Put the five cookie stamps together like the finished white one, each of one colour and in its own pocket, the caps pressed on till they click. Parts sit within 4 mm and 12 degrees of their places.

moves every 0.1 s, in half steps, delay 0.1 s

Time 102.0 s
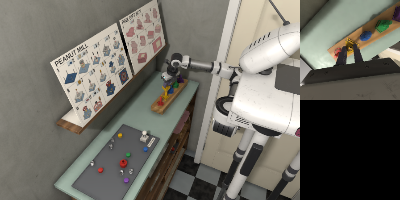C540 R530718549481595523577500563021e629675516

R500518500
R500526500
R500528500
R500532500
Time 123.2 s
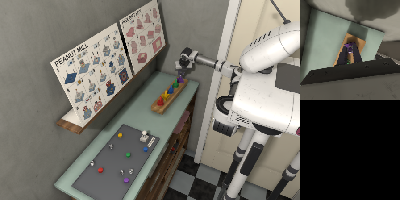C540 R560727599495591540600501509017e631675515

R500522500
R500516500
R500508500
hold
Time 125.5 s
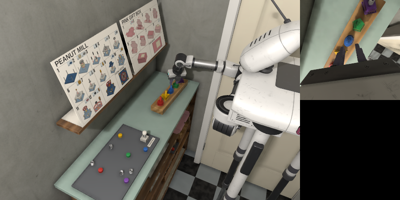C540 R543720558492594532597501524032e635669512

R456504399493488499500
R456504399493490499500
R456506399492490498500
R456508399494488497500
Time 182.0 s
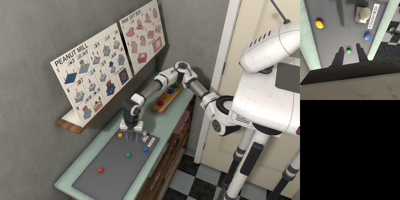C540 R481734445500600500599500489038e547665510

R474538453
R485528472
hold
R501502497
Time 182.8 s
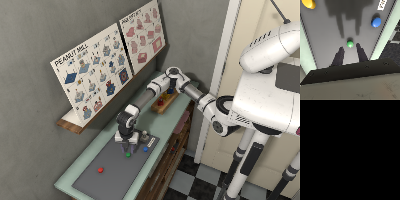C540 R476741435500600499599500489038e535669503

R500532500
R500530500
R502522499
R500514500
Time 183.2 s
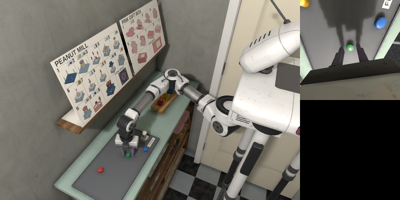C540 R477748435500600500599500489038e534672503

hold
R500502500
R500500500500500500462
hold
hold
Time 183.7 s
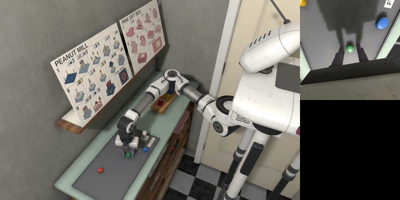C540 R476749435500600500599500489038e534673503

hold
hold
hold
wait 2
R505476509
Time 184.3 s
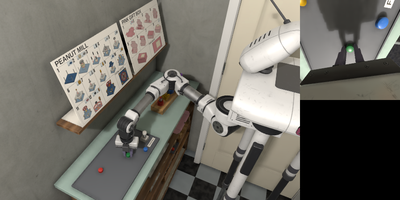C540 R476749435500600500599500489024e534673503

R510450522
R520436541
R530434559500500500500
R538438575
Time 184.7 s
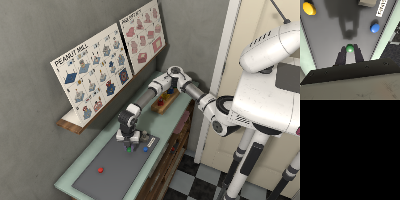C540 R479740440500600500599500489024e539668506

R543446584
R545456587
R546464589
R548470592
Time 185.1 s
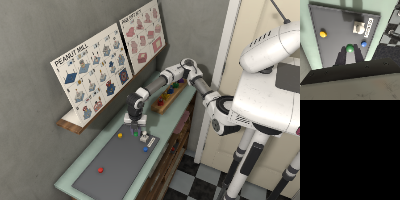C540 R488728458499600500599501489024e558662515

R549474594
R549478594
R549480594
R547482595
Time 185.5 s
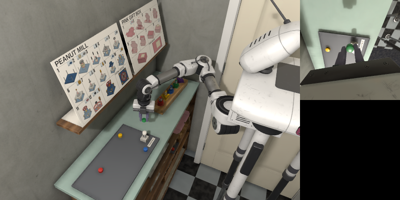C540 R498723478499600500599501489024e578660520

R547486595
R549490594
R550492596
R550492596
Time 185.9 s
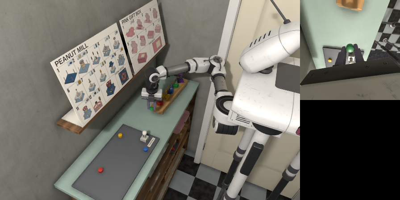C540 R508719498499600500599501489024e596661522

R550494596
R550496596
R550498596
R550498596
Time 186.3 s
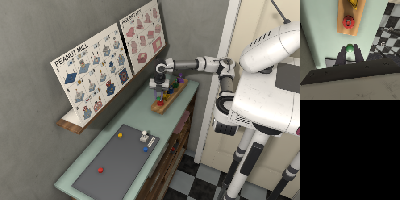C540 R519718519499600500599501489024e610664520

R550500596
R550502596
R549504594
R550504596
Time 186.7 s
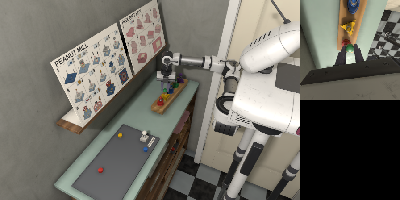C540 R530718540499600500599501489024e618666519

R550506596
R550510596
R549512594
R543512588
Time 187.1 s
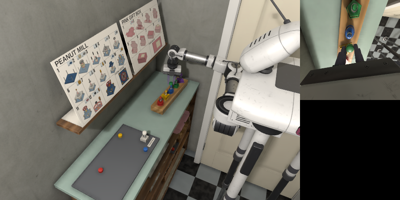C540 R540719561499600500599501489024e620668518

R538514579
R533516564
R523514547
R511506524
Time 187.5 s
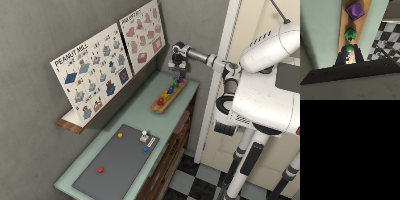C540 R549722578499600500599501489024e618671520

hold
R500500500
hold
R500502500
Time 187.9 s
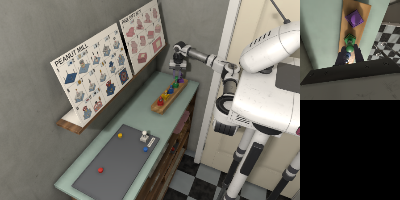C540 R550723581499600501599501489024e617672520

R500508500
R500514500
R500516500
R500514500
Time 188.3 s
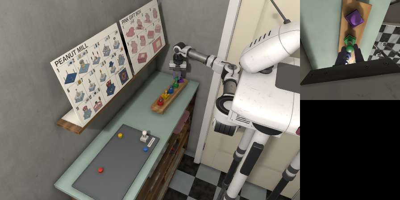C540 R550725581499600501599501489024e618672520

R500510500
R500506500
R500504500
hold
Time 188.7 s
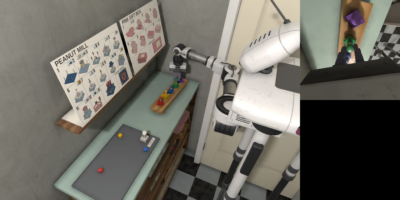C540 R551727581499600501599501489024e618673520

hold
R500500500500500500511
hold
hold
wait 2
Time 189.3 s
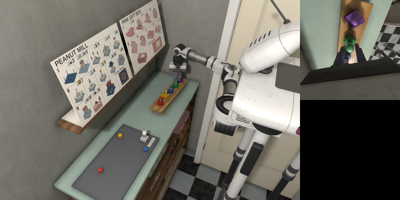C540 R551727581499600501599501489035e618674520

hold
R499496498500500500503
R496478493500498500500
R494460481500496500500
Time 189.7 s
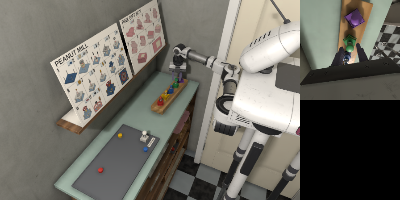C540 R550727581499600500599501489038e618673520

R485462447500492500500
R475478416500486500500
R470492398500482500500
R470500394500480500500
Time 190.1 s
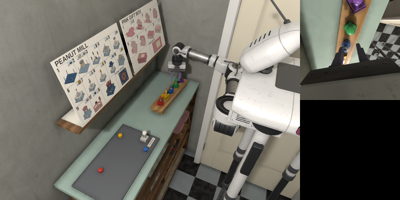C540 R546720568499600501600501497038e622669518

R470504394498480501500
R470506394497482499500
R469510392497482499500e504508500
R467512393500482500500
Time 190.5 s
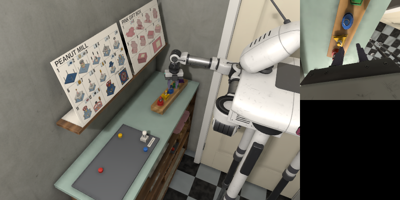C540 R540721545500600501599500511038e626668516

R468514395498482501500
R468514395498480501500
R467514393498480501500
R466516396499482498500
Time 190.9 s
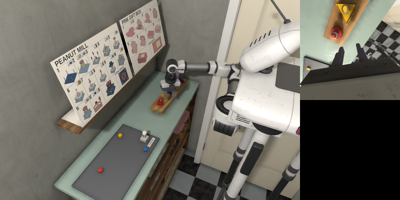C540 R533724522499600501597501526038e625669517

R466516396499482498500
R466518396498482501500
R464518396498482501500
R464518399498480501500
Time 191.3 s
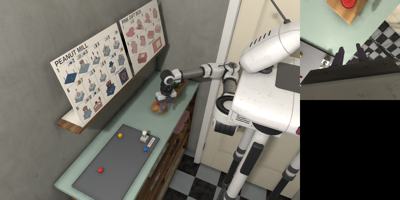C540 R526727499499600501592500538038e616669520

R463520397500480500500
R463520397500482500500
R461522398497482499500
R457522400497482499500
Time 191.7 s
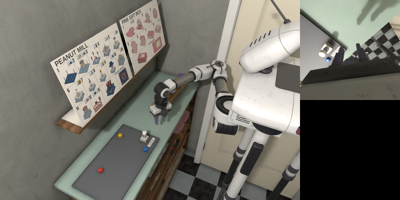C540 R518732477500600501586500551038e599669523

R454524402500482500500
R453524405500482500500
R451524413498482501500
R450524425498484501500
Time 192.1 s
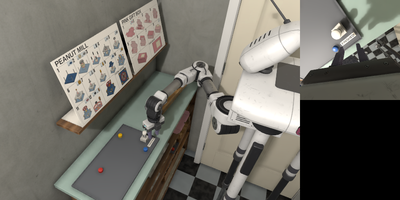C540 R509737456501600500578499563038e574670522

R454522445500486500500
R460518465500490500500
R477510483
hold
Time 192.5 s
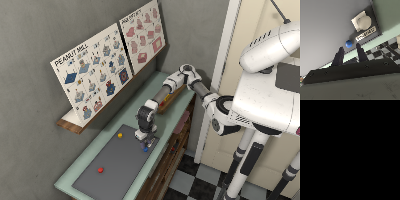C540 R499741445501600500572499569038e555673516

hold
hold
R500512500
R501526502498498501500
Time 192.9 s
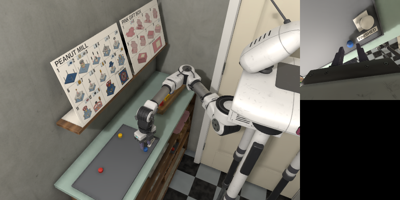C540 R499742445500600500572500569038e555673516

R501530502
R501530502
R500522500
R500514500
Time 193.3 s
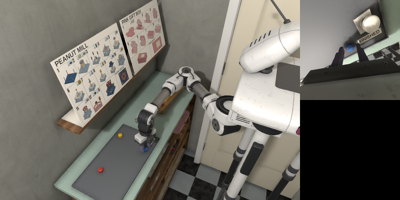C540 R499748445500600499571500570038e555676516

hold
R500502500
R500500500501500502462
hold
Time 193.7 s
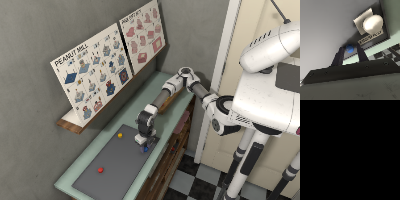C540 R499749445500600499572501570038e554677516

R500500500
hold
hold
hold
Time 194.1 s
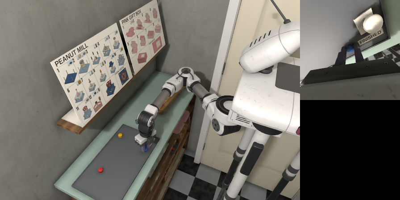C540 R499749445499600500572501570024e555677516

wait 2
R507480510500502500500
R517458523500506500500
R529446546500508500500e561476520
R540446565500510500500e587478526
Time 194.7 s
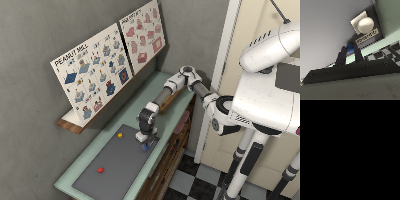C540 R501745447499600500573501568023e558674518

R543452579500512500500
R542460586500512500500
R541466589500512500500
R541470592502512499500
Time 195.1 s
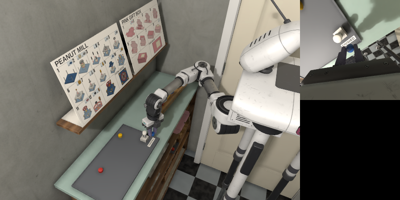C540 R510734464498600500578502562023e579670523

R540472594502512499500
R538476595499512498500
R538478595499512498500
R536480596502512499500
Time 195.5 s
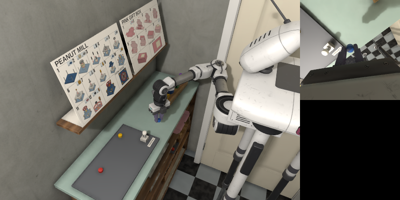C540 R518728484499600499584501555023e601668523

R534482597502512499500
R534484597500512500500
R535486599500512500500
R534488600502512499500
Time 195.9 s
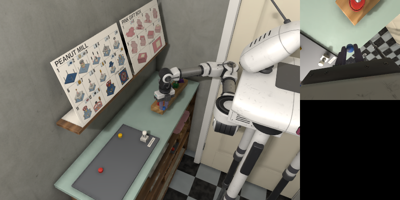C540 R526724505499600499588501547023e616668520

R531490599502512499500
R531492599500512500500
R531494599501512502500
R530494602503512501500
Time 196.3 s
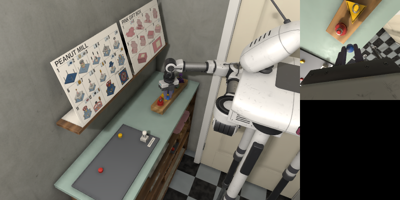C540 R533722526499600499592501539023e623669518

R527496601502512499500
R525500600502512499500
R520504596502510499500
R515508587500510500500
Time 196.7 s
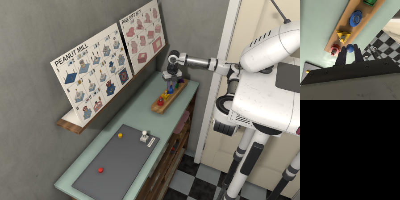C540 R539721548498600500595502531023e624670517

R508510569500508500500
R503512548502506499500
R500508525
hold
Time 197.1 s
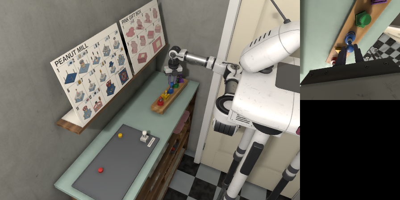C540 R541723564499600500597501525023e620671519

hold
hold
R497508499
R497514499
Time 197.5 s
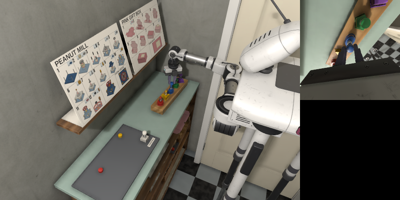C540 R541723565499600500597501525023e620672519

R498516501
R500514500
R500510500
R500506500
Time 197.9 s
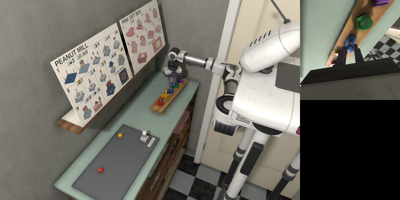C540 R541727565499600500597501525023e619673519

R500504500
hold
hold
R500502500500500500512
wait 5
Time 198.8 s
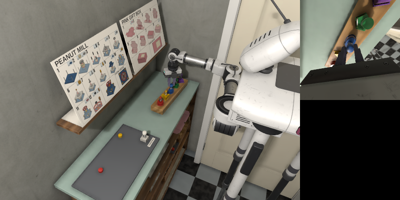C540 R541727565499600500597501525023e620674519

hold
hold
R499486498
R494466494
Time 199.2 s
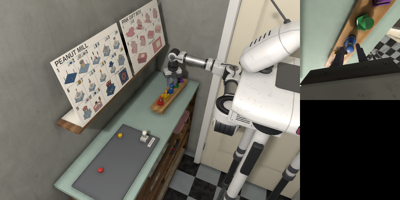C540 R541728565499600500597501525035e620674519

R479458477503498501500
R457468450505496502503
R441482429505494502500
R435492422505494502500
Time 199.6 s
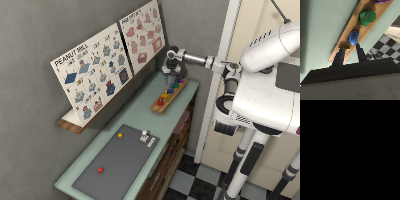C540 R536721559498600502597501526035e619670519

R433498423506494503500
R433502423508494502500
R435506422507494501500e457500509
R433508423505494502500
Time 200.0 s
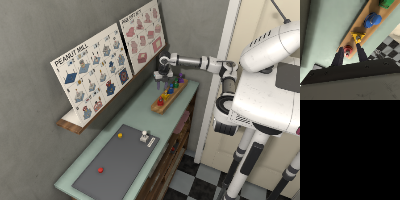C540 R522720542497600508595501530038e612667521

R433510423506494503500
R435510422506492503500
R436512423506492503500
R434514424506494503500
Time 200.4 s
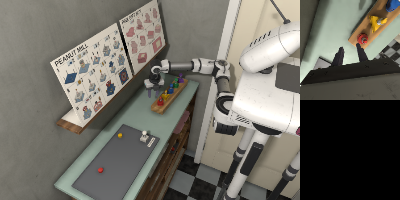C540 R508722525495599513594501535038e601667522

R433516423506494503500
R435518422505494502500
R436518423505494502500
R436518423506494503500
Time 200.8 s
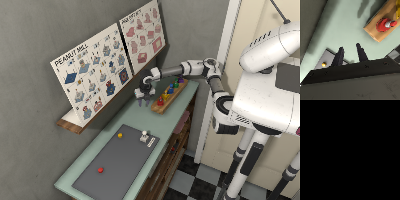C540 R493725509492598517592500539038e585666523

R436520423506492503500
R436522423506492503500
R434526424506494503500
R436528423505494504500e411518471
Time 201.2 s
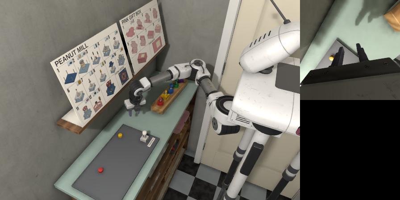C540 R480730492490597521590500544038e567666519

R439530429505494504500
R445532436505494504500
R455530447505496504500
R466528459505496504500
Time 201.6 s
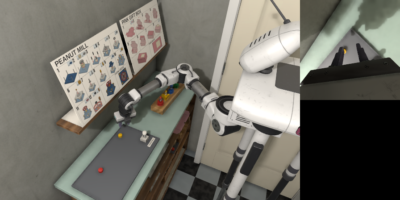C540 R466736476486596525588500548038e549670513

R479520475
hold
hold
hold
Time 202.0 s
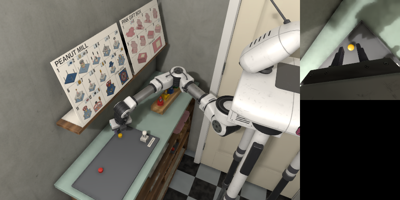C540 R462740470484595526587501549038e542672509

R500500500
R500502500
R500514500
R500526500
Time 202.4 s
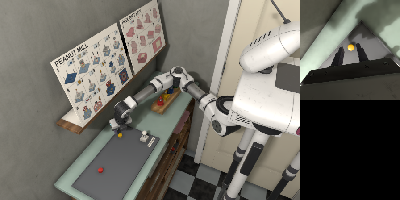C540 R462741471484595526587501549038e542672509

R500532500
R502530499
R502522499
R500514500502498499500
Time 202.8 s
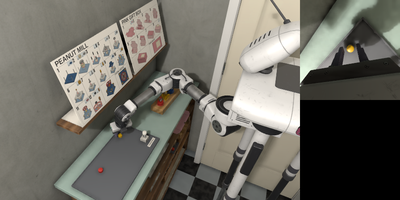C540 R462747470484595526587501549038e542675509

R500508500
R500502500
hold
R500498500500500500462
R500500500
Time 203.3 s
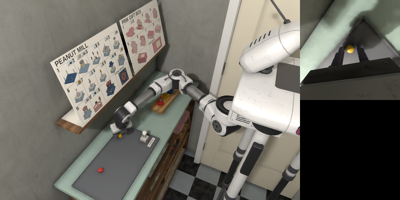C540 R462748470484595527587500550038e541675509

hold
hold
hold
hold
